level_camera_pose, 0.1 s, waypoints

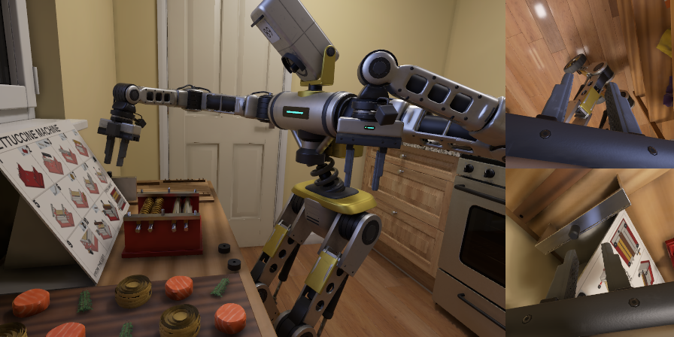R -414 201 908, -16 97 -17, 98 13 -15, 29. L 218 144 569, 0 100 0, -95 0 30, 40. Base. Camera 341, 1 22 98, 100 -5 0
R396550477484597483598513485029 L555536392500600500405500530040 B500500500

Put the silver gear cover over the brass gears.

R392551480496600494597503477029 L554536392
